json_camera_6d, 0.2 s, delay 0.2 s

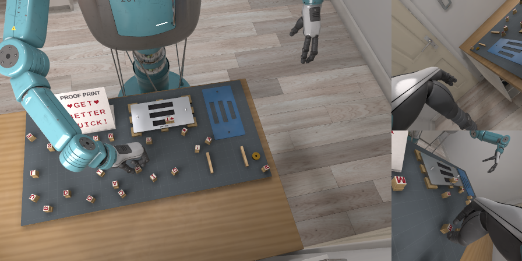R -176 110 848, 10 61 79, 82 -50 29, 10, tips 15 29 124, 16 65 126, 6 43 74. L 343 -281 935, -5 43 90, -22 -89 41, 96, tips 15 12 123, 21 -106 124, 4 -106 125. Base. Camera 876, 5 -43 -90
{"right": {"position": [-0.176, 0.110, 0.848], "rotation": [-0.565, -0.617, 0.548, 0.819, -0.497, 0.286], "gripper": 0.010, "thumb": [0.015, 0.029, 0.124], "index": [0.016, 0.065, 0.126], "middle": [0.006, 0.043, 0.074]}, "left": {"position": [0.343, -0.281, 0.935], "rotation": [-0.975, 0.175, -0.138, -0.217, -0.886, 0.409], "gripper": 0.096, "thumb": [0.015, 0.012, 0.123], "index": [0.021, -0.106, 0.124], "middle": [0.004, -0.106, 0.125]}, "base": [0.000, 0.000, 0.000]}

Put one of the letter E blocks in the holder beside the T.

{"right": {"position": [-0.177, 0.114, 0.858], "rotation": [-0.565, -0.617, 0.548, 0.820, -0.496, 0.286], "gripper": 0.010, "thumb": [0.015, 0.029, 0.124], "index": [0.015, 0.064, 0.125], "middle": [0.006, 0.043, 0.074]}, "left": {"position": [0.343, -0.281, 0.935], "rotation": [-0.975, 0.175, -0.138, -0.217, -0.886, 0.409], "gripper": 0.096, "thumb": [0.015, 0.012, 0.123], "index": [0.021, -0.106, 0.124], "middle": [0.004, -0.106, 0.125]}, "base": [0.000, 0.000, 0.000]}
